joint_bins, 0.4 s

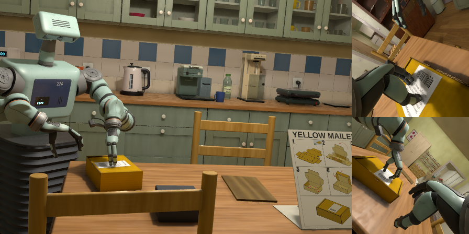R joints 46 66 -20 94 117 -61 -18, 593 -263 140, 20 27 -94, 57 75 34, 64, tips 13 1 105, 18 78 106, 3 78 105. L joints 71 13 -39 81 58 -92 45, 596 -72 79, 8 6 -100, -77 64 -2, 32, tips 11 -17 105, 18 -62 105, 3 -62 105. Torso joints 157. Base. Camera 1655 -1095 460, -60 78 -14, 78 62 8

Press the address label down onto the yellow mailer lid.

127 129 129 129 128 129 128 202 128 128 128 128 128 128 128 128 128 136 125 127 132 135 115 140 104 128 128 128 128 128 128 128 128 128 128 128 128 128
